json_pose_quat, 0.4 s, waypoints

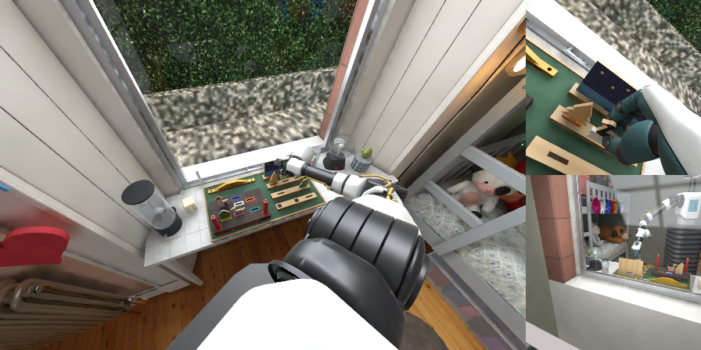R 376 -587 868, -5 5 -100, 88 -47 -6, 1, tips 15 39 124, 24 54 125, 6 55 125, -9 41 58, -21 40 52. Base. Head -47 49. Camera 50 -76 1548, 44 -47 -76, -73 -68 0
{"arm": {"position": [0.376, -0.587, 0.868], "rotation": [0.032, -0.857, -0.514, 0.007], "gripper": 0.001, "thumb": [0.015, 0.039, 0.124], "index": [0.024, 0.054, 0.125], "middle": [0.006, 0.055, 0.125], "ring": [-0.009, 0.041, 0.058], "little": [-0.021, 0.040, 0.052]}, "base": [0.000, 0.000, 0.000], "head": [-0.822, 0.852]}

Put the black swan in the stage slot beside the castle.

{"arm": {"position": [0.398, -0.493, 0.878], "rotation": [0.141, -0.852, -0.504, 0.031], "gripper": 0.000, "thumb": [0.017, 0.056, 0.118], "index": [0.022, 0.046, 0.121], "middle": [0.006, 0.048, 0.122], "ring": [-0.010, 0.042, 0.056], "little": [-0.021, 0.041, 0.052]}, "head": [-0.820, 0.852]}
